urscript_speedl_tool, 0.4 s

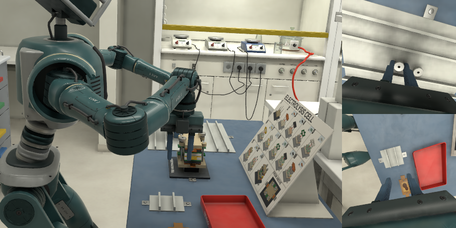R 47 448 1108, 0 100 0, 100 0 3, 42. L 55 599 1713, 0 100 0, -4 0 100, 25. Base. Camera 619, 2 29 96, 100 -5 0

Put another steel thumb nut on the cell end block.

speedl(in_tool([0.000, 0.000, 0.000, 0.00, 0.00, 0.00]), a=5) # right
rq_move(158) # right
speedl(in_tool([0.002, -0.001, -0.042, 0.00, 0.00, 0.00]), a=5) # left
rq_move(255) # left
set_base([0.000, 0.000, 0.000])
